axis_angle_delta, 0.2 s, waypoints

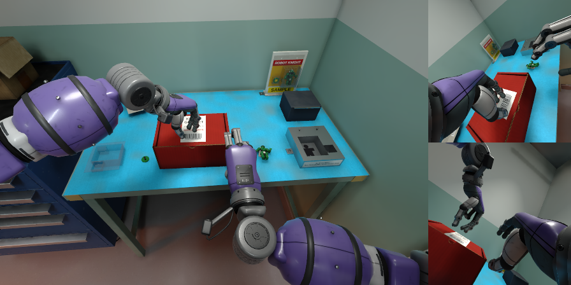R 479 -101 162, 84 -8 -53, 53 -5 85, 60, tips 15 9 124, 24 84 125, 6 84 125, -10 40 66. L 579 5 153, 4 -2 -100, -69 72 -5, 23, tips 15 -27 125, 26 -66 127, 6 -64 126, -10 -40 63. Base. Head -8 47. Camera 147 -12 557, 68 -9 -73, -14 -99 0

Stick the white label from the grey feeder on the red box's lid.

right position: 0.0 0.1 -0.1; rotation: -0.40 0.91 0.05 0.1; gripper: 6.0; thumb: 0.0 0.0 0.0; index: 0.0 0.0 0.0; middle: 0.0 0.0 0.0; ring: 0.0 0.1 0.0
left position: -0.1 4.4 1.8; rotation: -0.65 -0.49 -0.58 2.6; gripper: 4.9; thumb: 0.0 1.3 0.0; index: -0.2 -1.3 -0.2; middle: 0.0 -1.5 -0.1; ring: 0.0 0.0 0.3
base: 0.0 0.0 0.0
